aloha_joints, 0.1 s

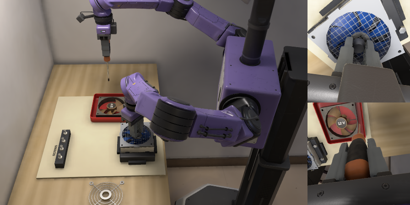R joints 115 16 82 59 -23 -128 -105, 586 -95 264, -1 1 -100, 24 -97 -1, 30. L joints 134 41 47 122 -44 -76 54, 409 146 89, -1 -3 -100, -51 -86 3, 21. Torso joints 711. Camera 196 991 948, 14 -76 -64, -98 -19 2
[2.342, 0.710, 0.824, 2.136, -0.760, -1.328, 0.946, 0.22, 2.009, 0.281, 1.433, 1.023, -0.399, -2.226, -1.838, 0.32, 0.711]

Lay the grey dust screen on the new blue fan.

[2.333, 0.712, 0.822, 2.135, -0.763, -1.318, 0.939, 0.15, 2.009, 0.282, 1.433, 1.024, -0.398, -2.226, -1.837, 0.22, 0.711]
